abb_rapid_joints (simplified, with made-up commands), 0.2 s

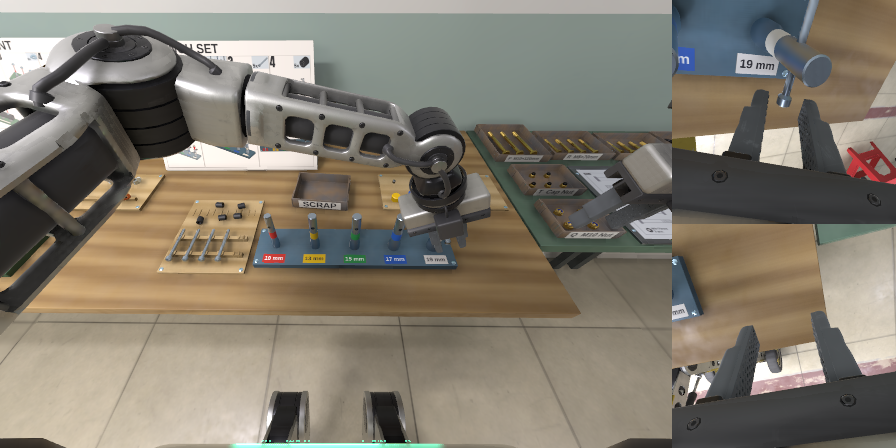R joints 137 93 -123 126 -90 92 -146, 348 -377 165, 21 0 -98, -1 -100 0, 44. L joints 95 -5 -102 86 -84 53 -90, 363 -194 87, 0 -43 -90, 0 -90 43, 26. Torso joints 359. Base. Head 0 50. Camera 118 0 427, 64 0 -77, 0 -100 0
T_ROB_R: MoveAbsJ [137.0,92.6,-123.4,125.6,-90.2,92.0,-146.0], v10, fine, tool0;
T_ROB_R: g_MoveTo 44.4;
T_ROB_L: MoveAbsJ [94.9,-4.9,-101.9,86.3,-84.2,52.7,-90.2], v10, fine, tool0;
T_ROB_L: g_MoveTo 26.4;
Set_torso [358.6];
Set_base [0.0,0.0,0.0];
Set_head [0.0,49.9];

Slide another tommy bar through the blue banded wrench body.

T_ROB_R: MoveAbsJ [136.7,92.5,-123.7,125.8,-90.5,91.5,-145.8], v20, fine, tool0;
T_ROB_L: MoveAbsJ [97.8,-0.9,-102.2,94.7,-84.7,53.2,-86.0], v200, fine, tool0;
Set_torso [361.6];
